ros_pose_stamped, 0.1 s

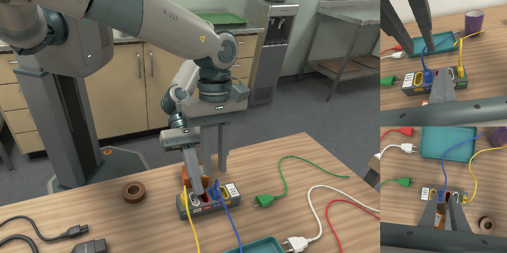R 644 -384 137, 15 -21 -96, -84 -55 -1, 26. L 614 -393 56, 48 -73 -49, -84 -55 0, 0. Camera 676 -785 546, -18 78 -60, 96 26 5
right_pose: {position: {x: 0.6444, y: -0.3836, z: 0.1372}, orientation: {x: 0.872, y: -0.471, z: 0.118, w: 0.059}}
right_gripper: {position: 0.0257}
left_pose: {position: {x: 0.6139, y: -0.3929, z: 0.0560}, orientation: {x: 0.759, y: -0.412, z: 0.443, w: 0.240}}
left_gripper: {position: 0.0000}

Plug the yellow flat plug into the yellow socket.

right_pose: {position: {x: 0.6098, y: -0.4065, z: 0.1510}, orientation: {x: 0.872, y: -0.472, z: 0.116, w: 0.061}}
left_pose: {position: {x: 0.6143, y: -0.3914, z: 0.0383}, orientation: {x: 0.769, y: -0.415, z: 0.428, w: 0.231}}
